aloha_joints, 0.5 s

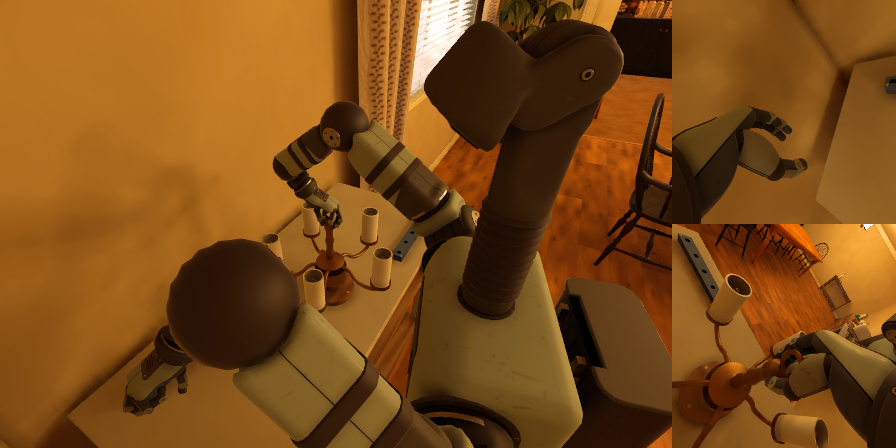R joints 132 9 -19 87 33 -77 126, 397 -424 1048, 0 -1 -100, -100 -5 0, 20, tips 13 23 104, 20 56 105, 5 55 105, -9 37 46. L joints 143 0 41 108 63 -15 44, 504 139 1090, 0 1 -100, -71 -70 -1, 38, tips 13 -14 104, 20 -64 105, 5 -65 105, -8 -34 55. Torso joints 791. Base. Camera 150 337 1642, 23 -77 -60, -96 -27 -2
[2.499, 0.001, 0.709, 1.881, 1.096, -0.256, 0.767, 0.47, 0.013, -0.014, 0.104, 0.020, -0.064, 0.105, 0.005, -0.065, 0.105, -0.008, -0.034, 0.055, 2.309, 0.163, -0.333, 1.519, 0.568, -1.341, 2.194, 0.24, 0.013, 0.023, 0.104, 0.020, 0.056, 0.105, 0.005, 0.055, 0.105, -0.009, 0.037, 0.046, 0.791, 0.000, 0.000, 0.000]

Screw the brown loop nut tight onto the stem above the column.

[2.500, 0.001, 0.710, 1.881, 1.096, -0.256, 0.768, 0.47, 0.012, -0.014, 0.104, 0.020, -0.064, 0.105, 0.005, -0.064, 0.105, -0.008, -0.034, 0.055, 2.309, 0.187, -0.331, 1.492, 0.581, -1.378, 2.215, 0.08, 0.013, 0.025, 0.104, 0.020, 0.055, 0.105, 0.005, 0.054, 0.105, -0.009, 0.037, 0.046, 0.791, 0.000, 0.000, 0.000]
